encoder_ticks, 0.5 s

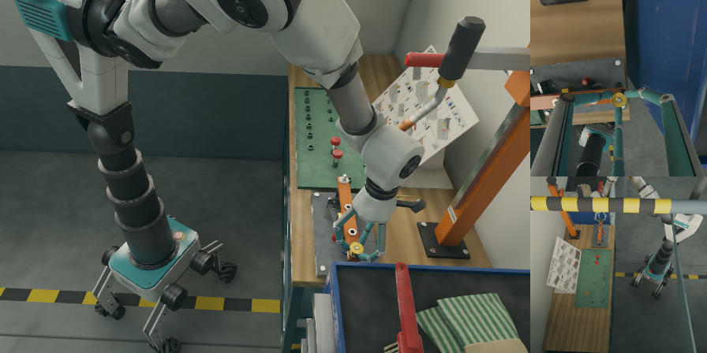R joints 30 128 -88 115 112 -34 162, 66 -705 894, -1 0 -100, -99 12 1, 24, tips 0 -17 198, 16 10 199, -17 10 199. Torso joints 401. Base. Camera -421 -735 1583, 60 34 -72, 51 -86 2
2394,3509,1043,3353,3320,1663,3894,24,0,-17,198,16,10,199,-17,10,199,401,0,0,2048

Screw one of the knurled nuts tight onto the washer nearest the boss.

2411,3512,1036,3355,3308,1654,3811,26,0,-18,198,17,10,199,-19,10,200,401,0,0,2048
